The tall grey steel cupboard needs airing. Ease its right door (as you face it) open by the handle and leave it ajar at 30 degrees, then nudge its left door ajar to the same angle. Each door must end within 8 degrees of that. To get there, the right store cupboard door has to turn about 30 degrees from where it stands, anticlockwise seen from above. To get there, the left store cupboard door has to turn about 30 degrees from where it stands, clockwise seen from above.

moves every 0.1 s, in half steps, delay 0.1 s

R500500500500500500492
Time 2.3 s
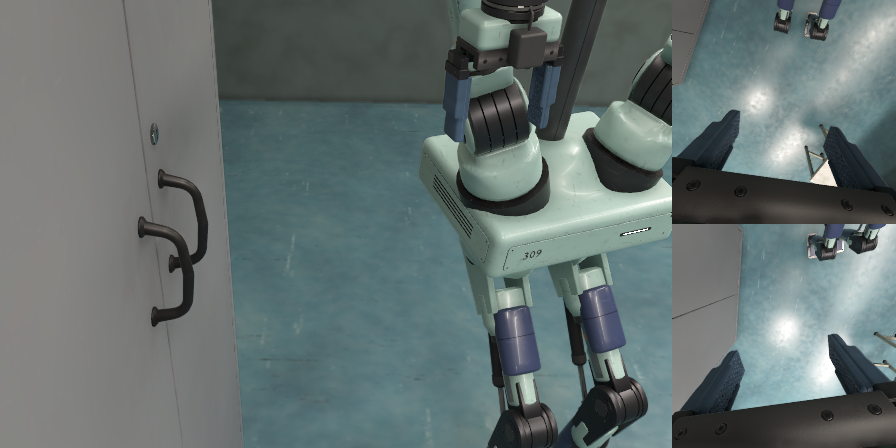C534 R542599451500600500593500535094e536558524 L619600465500600500593500535094e644562532

R492502497504498503500
R480508492506494508486
R463514485513486516500
R447520479519480524492
R436522476525478528500
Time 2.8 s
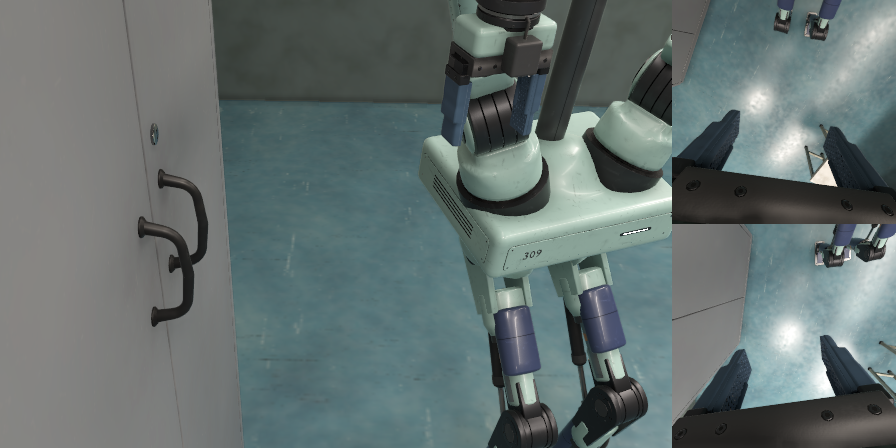C534 R536601449492600506591505542070e537559519 L619600465500600500593500536094e644562532

R431524474527476531492
R430524472527476531500
R428524473525474532492
R428522473525476532500
R427520474524476530492
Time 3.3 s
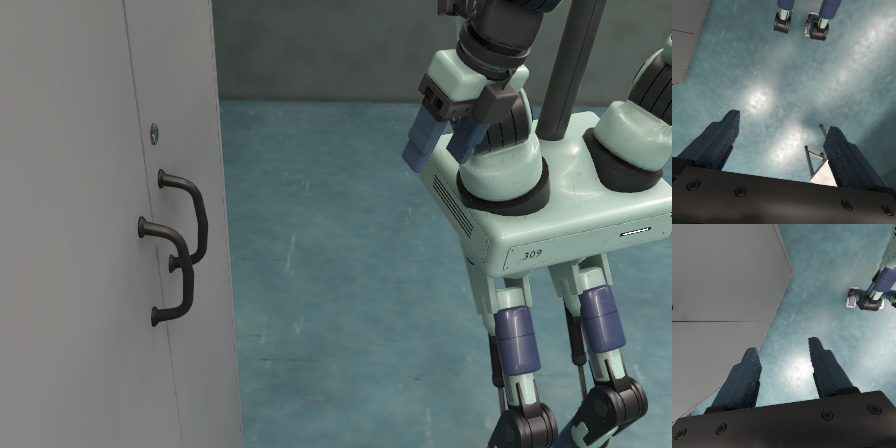C534 R523606444469593520580514558054e538562507 L619600465500600500593500536094e644562532

R429520475526476530500
R428518476526474530500
R428518476525474532500
R427516474525474532500
R428516476525476532500
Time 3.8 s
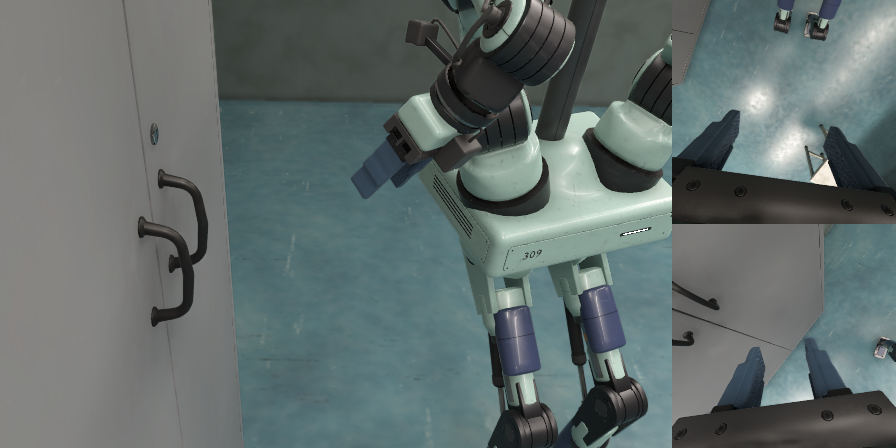C534 R505611438442576529562518576046e540568495 L619600465500600500593500536094e644562532

R428516476525476532500
R427516479524476530500
R426516481526474530500
R425514484526474530500
R425514484527474531500
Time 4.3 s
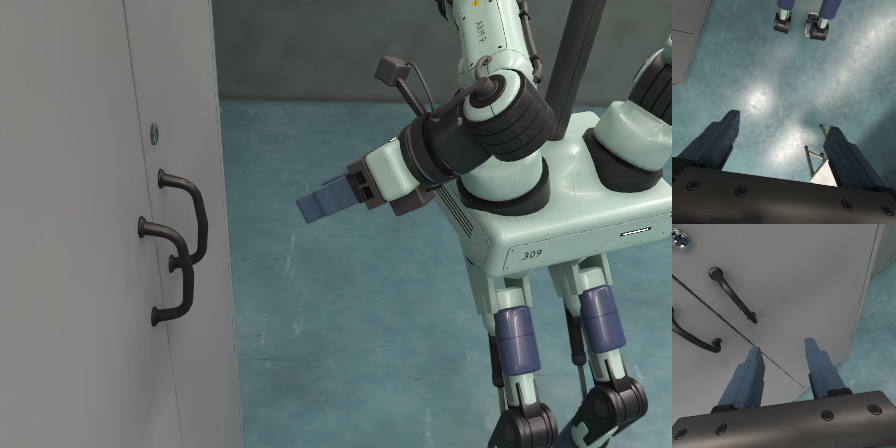C534 R490614434423557530545514588046e540571491 L619600465500600500593500536094e644562532

R426512486525474532500
R427512488525474532500
R422514492523476529500
R415516496522478527500
R413516501517484521500
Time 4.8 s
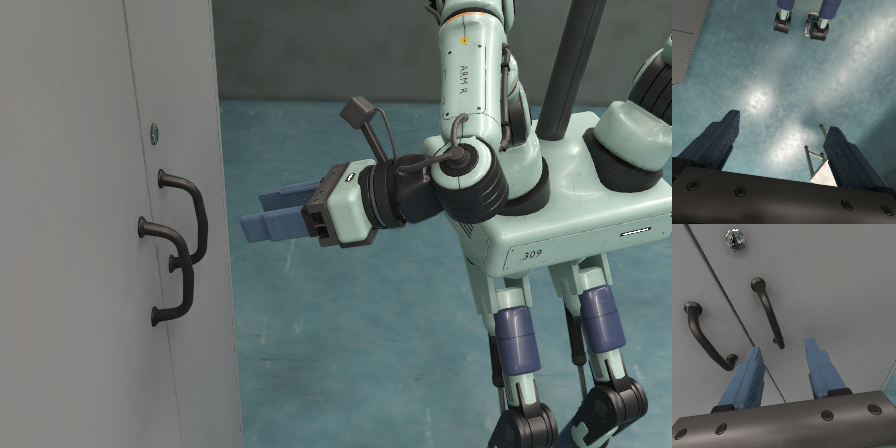C534 R472617431407530522524503597046e538574488 L619600465500600500593500536094e644562532

R422516505511490513500
R436514507
R449512510501498502500
R465508506
R482504504
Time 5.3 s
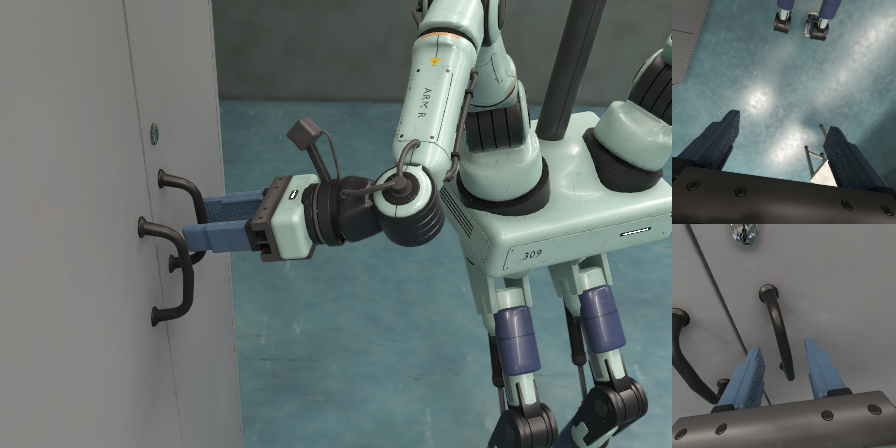C534 R458620432405523519519500598046e535576487 L619600465500600500593500536094e644562532

hold
R500500500
hold
R500500500500500500476
R498500501
R496502502500500500472
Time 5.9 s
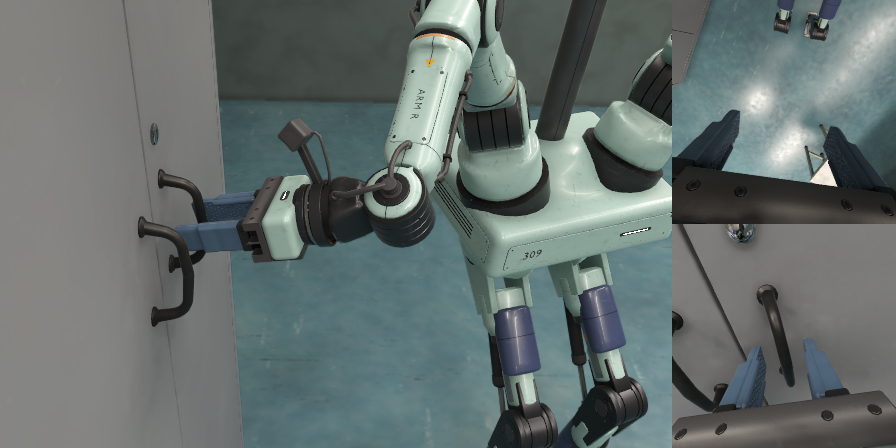C534 R457620432404523518519500598022e534576487 L619600465500600500593500536094e644562532

hold
R495502498
R502502499
R512502501500496500500
R528502502500494500500
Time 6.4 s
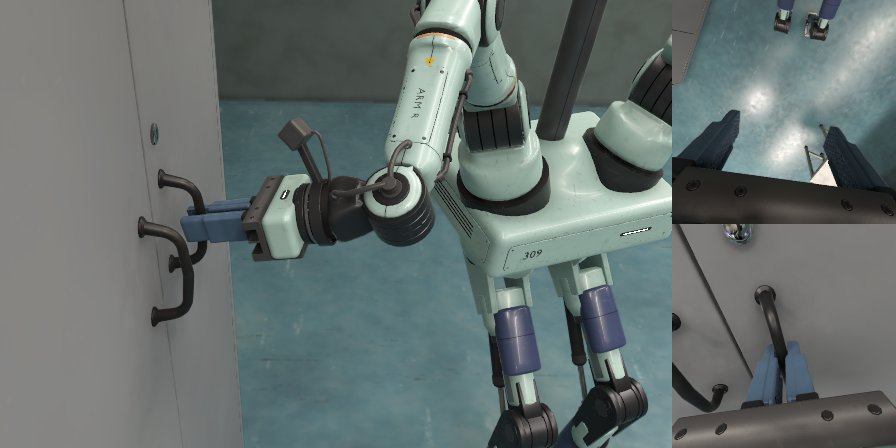C534 R457620433405523519519499598011e534576487 L619600465500600500593500536094e644562532

R549502504500490500500
R574502510500488500500
R602502516499486498500
R611502520499484498500
R597502523499486498500
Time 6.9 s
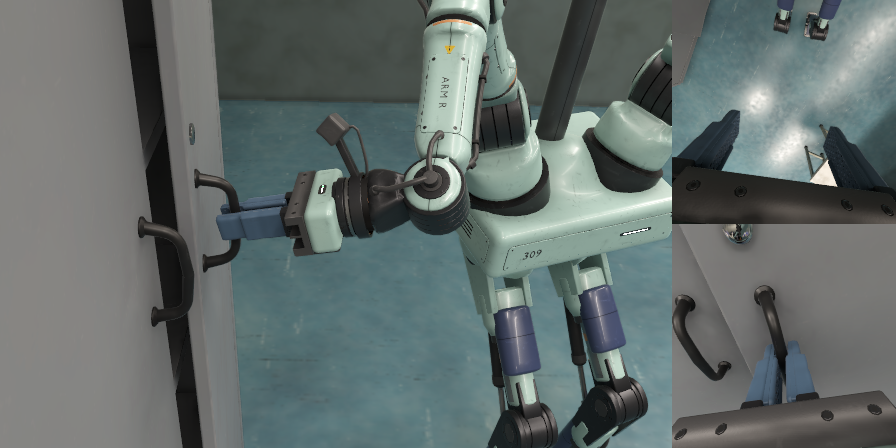C534 R471620435403523508508499600012e537570494 L619600465500600500593500536094e644562532

R589502527499486498500
R592502532499486498500
R592502537499486498500
R587502539499486498500
R578502539499486498500
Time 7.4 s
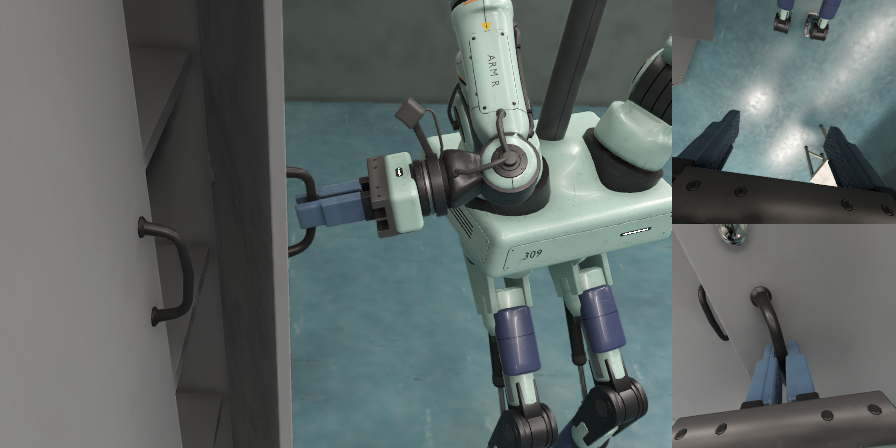C534 R490620442403523495495500600012e538564505 L619600465500600500593500536094e644562532

R568502538499488498500
R555502533499492498500
R540502527499494498500
R524502517
R512502510
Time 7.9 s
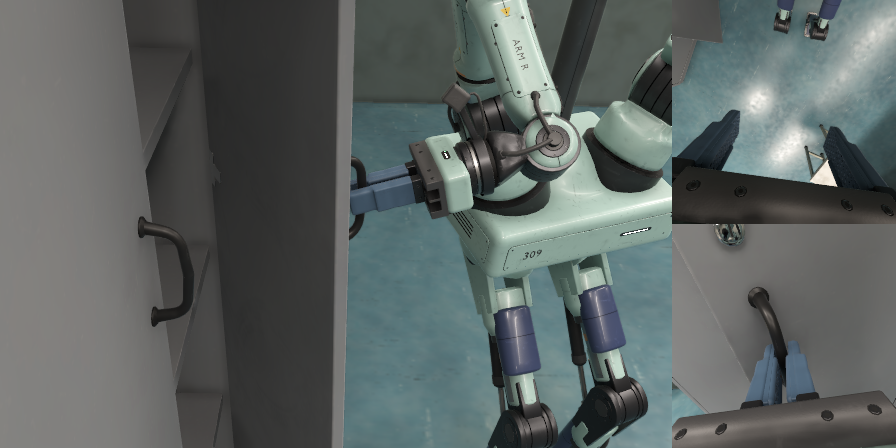C534 R502620448403522487486500599012e538561511 L619600465500600500593500536094e644562532

hold
hold
R501502502499504498522
hold
R500502500
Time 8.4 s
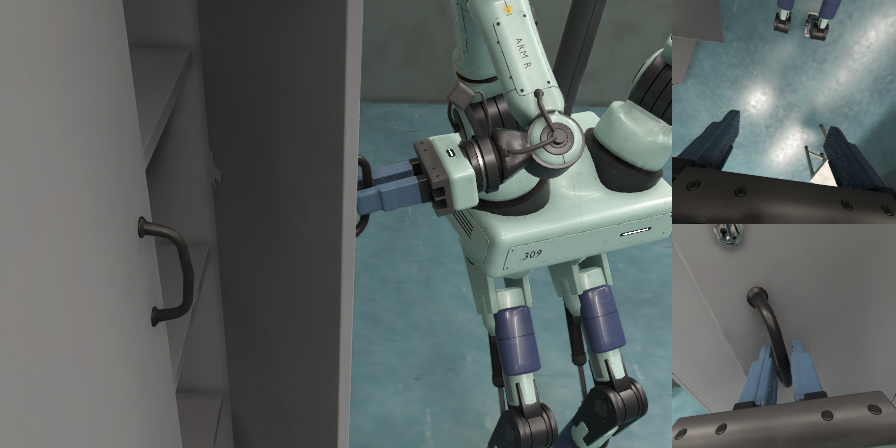C534 R503620449404523487486500599033e538561512 L619600465500600500593500536094e644562532

hold
hold
R507498501
R524494504
R542490499
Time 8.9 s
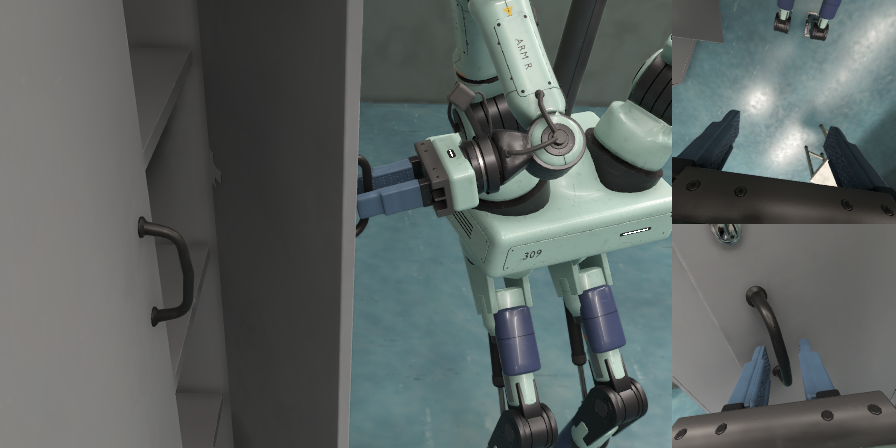C534 R503620449404523488487500599034e538561511 L619600465500600500593500536094e644562532

R557488489501500502500
R561488465500504504500
R561488434500510509500
R538492407498514514500
R510498390500518518500
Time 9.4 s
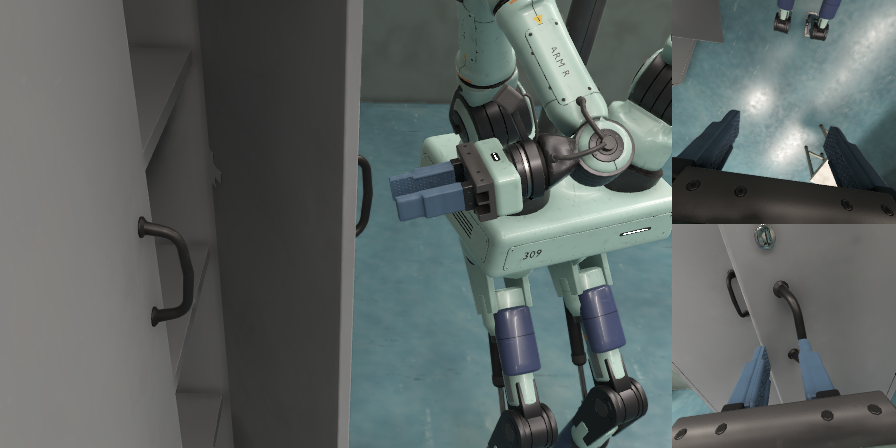C534 R516618440402519492492500600034e543565499 L619600465500600500593500536094e644562532

R471502389499520521500
R441504395499520521500
R416504408499520521500
R399504423501518520500e494576425
R387504436501516520500
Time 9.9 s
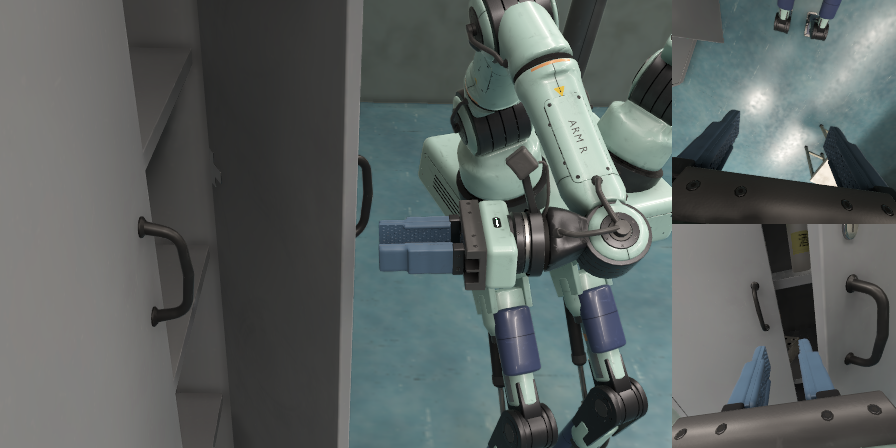C534 R507618419400506506506500600034e549577481 L619600465500600500593500536094e644562532

R380504448502514517500
R375502460
R371502471501504506500
R372502481
R377502490
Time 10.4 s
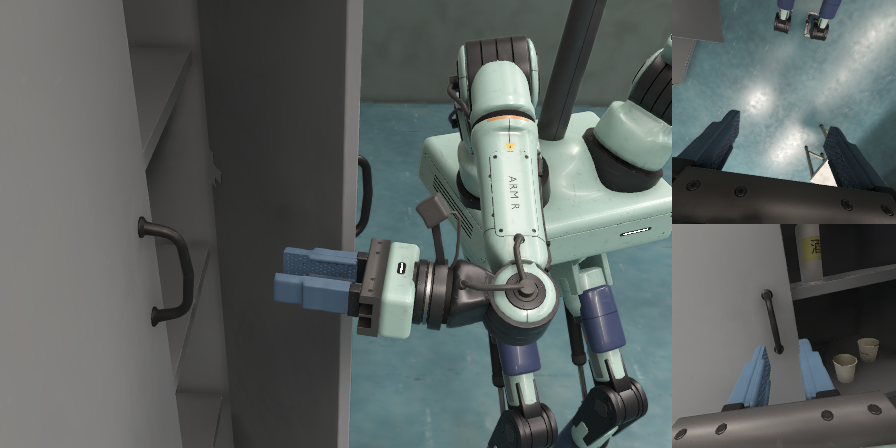C534 R481619409401497515515500599034e544592470 L619600465500600500593500536094e644562532

R392500498
R410498503
R431498505
R447496506500500500500
R465498506
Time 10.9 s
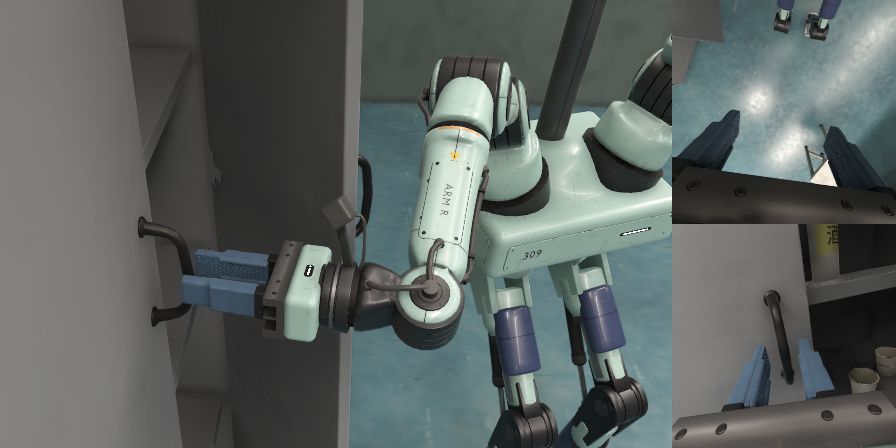C534 R460620409401496515515500599034e537597469 L619600465500600500593500536094e644562532

hold
R494500501
hold
hold
R500500500500500500488
R498500501
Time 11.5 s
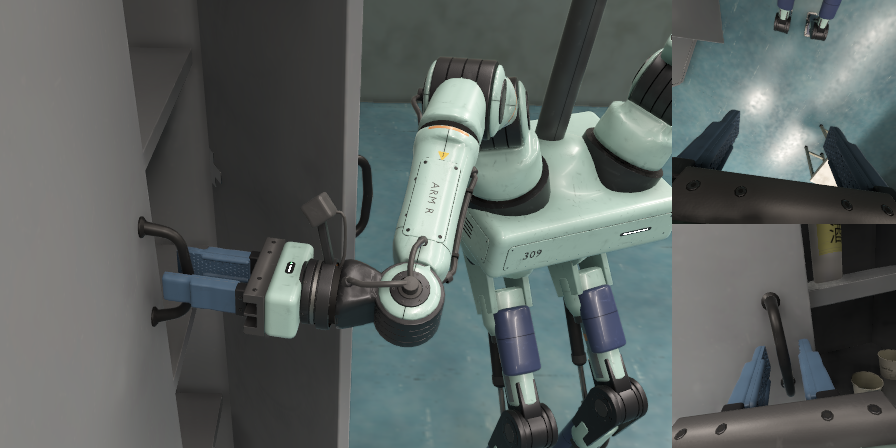C534 R457619410401496515515500599034e535598469 L619600465500600500593500536094e644562532

R496500500500500500466
R494500501
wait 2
R495500498
R504500498
R516500496
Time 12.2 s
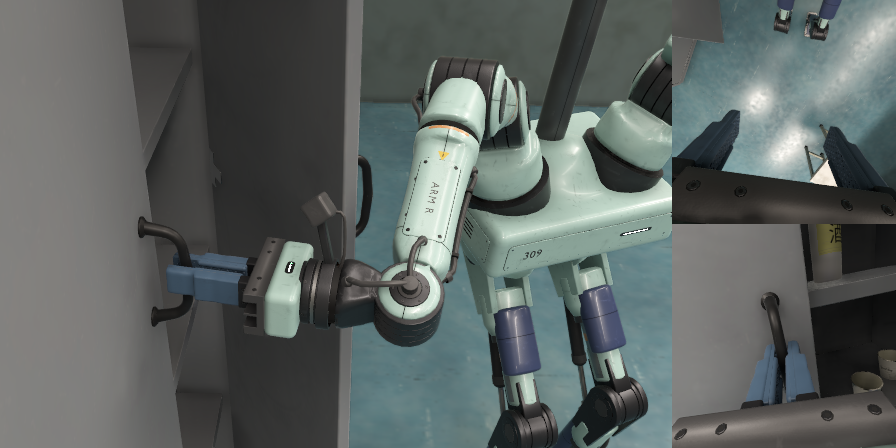C534 R457619410401497515515500599011e535598469 L619600465500600500593500536094e644562532

R535500494
R557500489500498500500e515492499
R585500482
R613500475
R616500469
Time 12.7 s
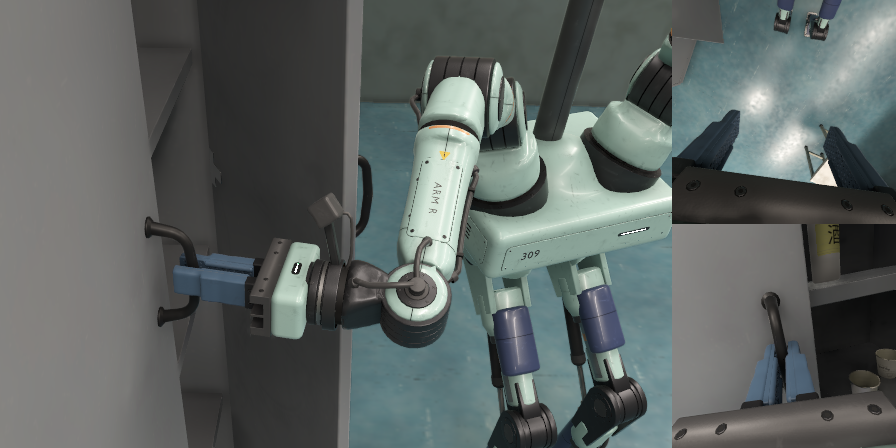C534 R461619409401497516516499599011e536597469 L618600465501600500593499535094e644562532

R601500465500494500500
R590500462500494500500
R590500457
R590500453502494499500
R587500450
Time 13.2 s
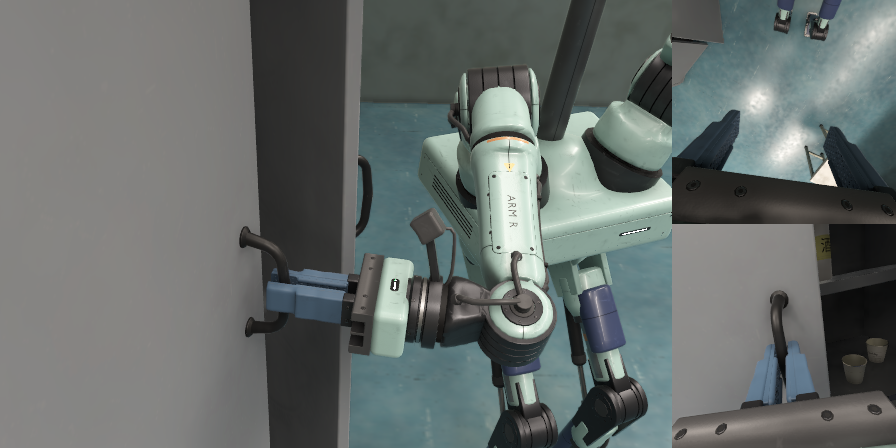C534 R484619403401496515515501599012e546600465 L619600465500600500593500535094e644563532

R574500452
R563500455502494499500
R547500461
R534500470
R519500479
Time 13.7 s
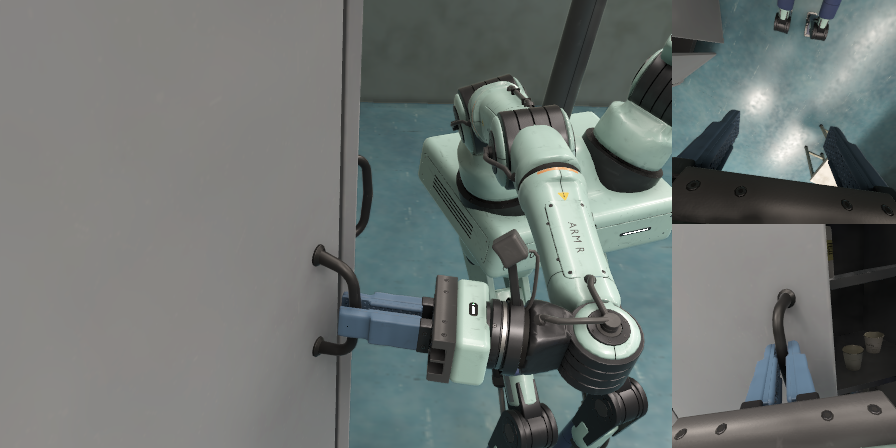C534 R500619394401496514514500599012e555611460 L619600465500600500593500536094e644562532

hold
R500500491
hold
hold
R500500500500500500500
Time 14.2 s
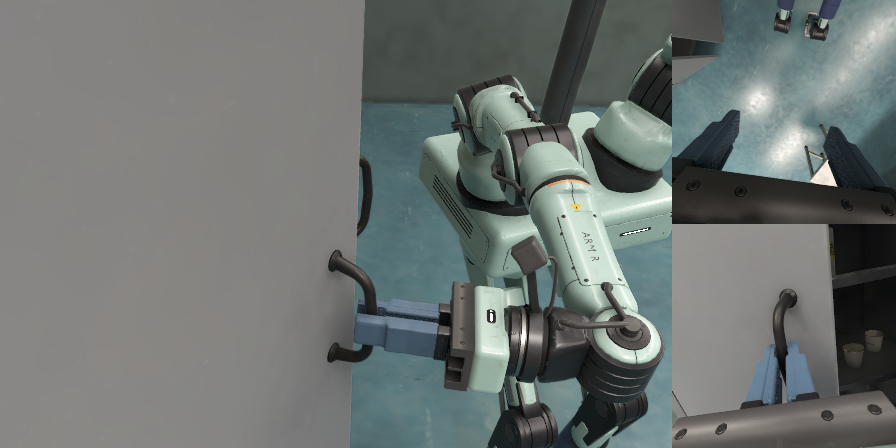C534 R502619392401496514514500599012e558615459 L619600465500600500593500536094e644563532

hold
hold
hold
R500500500500500500522
hold
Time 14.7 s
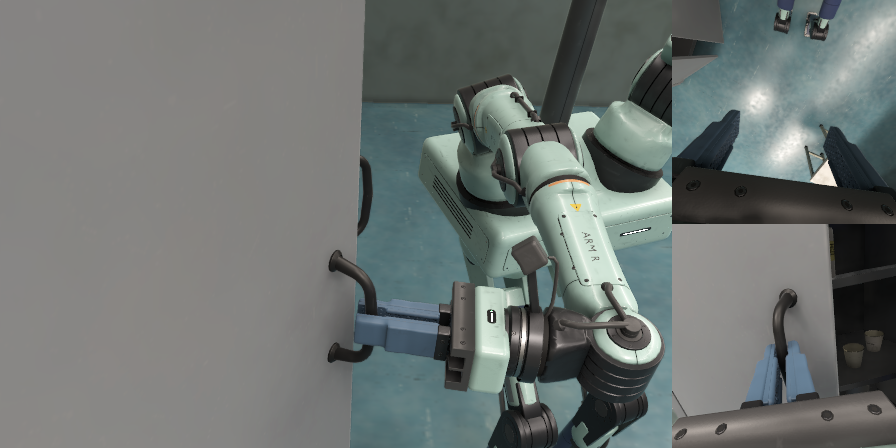C534 R502619392401496514514500599012e558615459 L619600465500600500593500536094e644562532

hold
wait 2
R509502496500496500500
R522502491502494499500
R544502489502492499500
R560500490500494500500
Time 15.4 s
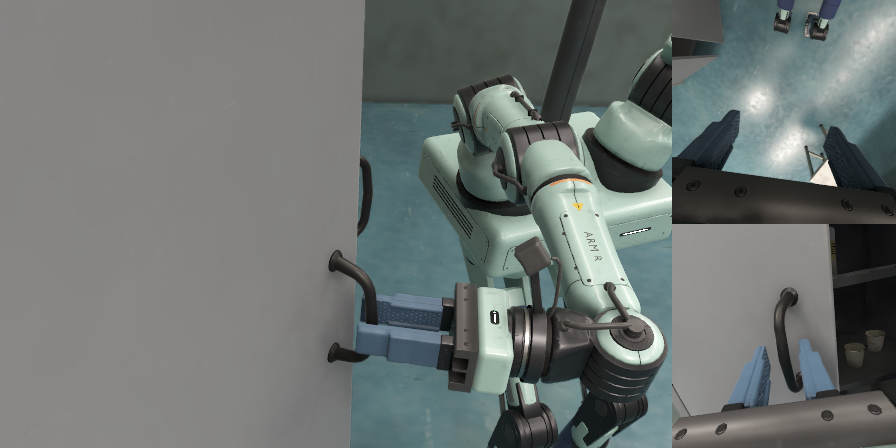C534 R504620391401496511511500599034e559614459 L619600465500600500593500536094e644563532

R579502492500494500500
R586502493500494500540
R580504495500494500540
R564502497500494500540
R538502499500496500521
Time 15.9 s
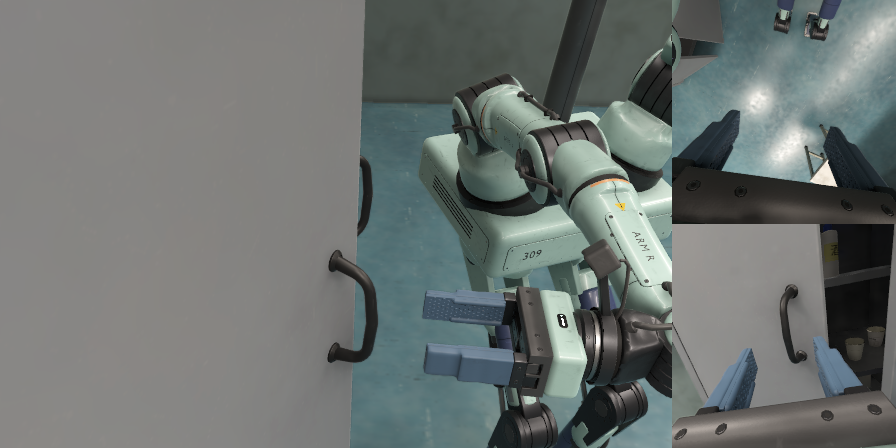C534 R519620390400496507507500600074e566614459 L619600465500600500593500536094e644563532

R518502500
hold
hold
hold
hold
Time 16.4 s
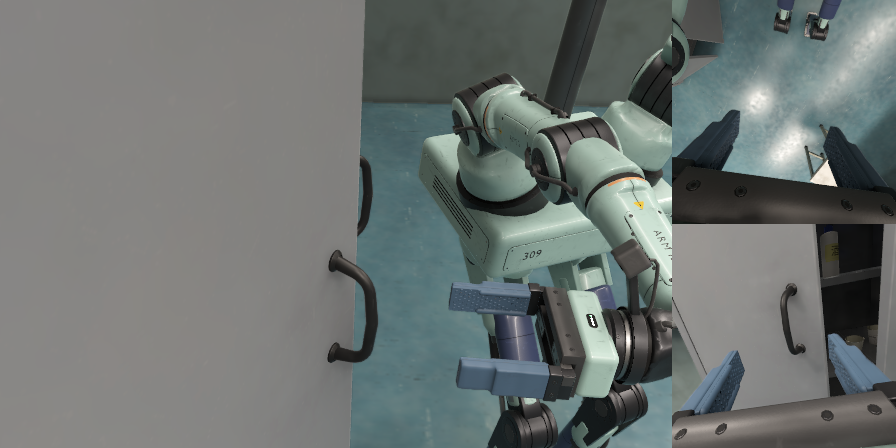C534 R524620390400496505505500600094e569613460 L619600465500600500593500536094e644563532

hold
hold
hold
hold
hold
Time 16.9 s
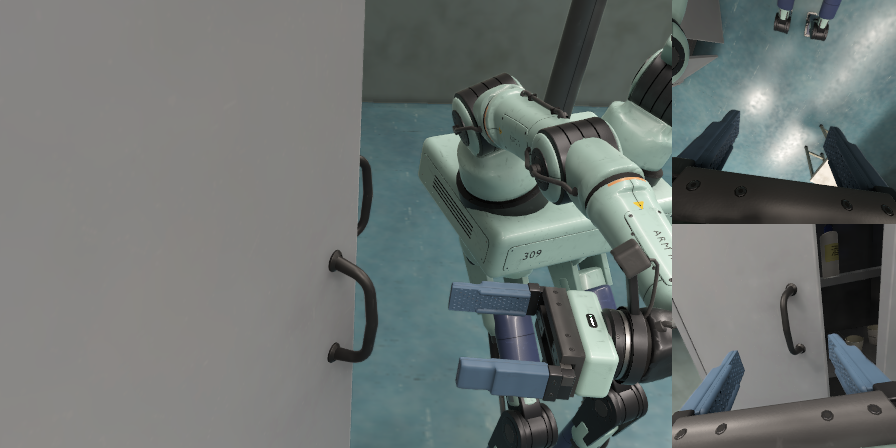C534 R524620390400496505505500600094e569613460 L619600465500600500593500536094e644562532

done
